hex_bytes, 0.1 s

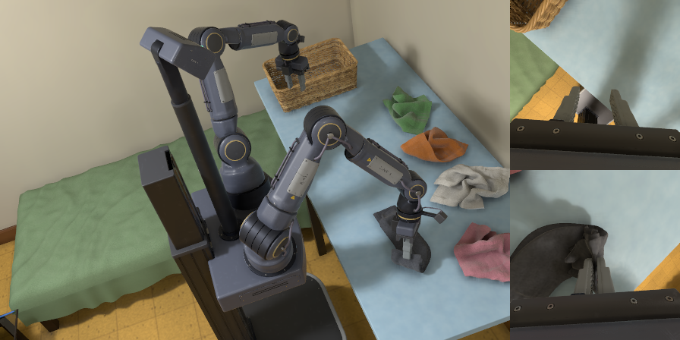R 154 1340 956, -13 94 -31, -37 -34 -87, 6. L -106 1162 1617, 0 100 -1, 82 0 -57, 44. Base. Camera 2201, -15 68 71, 98 22 0

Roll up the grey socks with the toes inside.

7FB7CD7E276B8287D7F468008008008008008009A2800800800
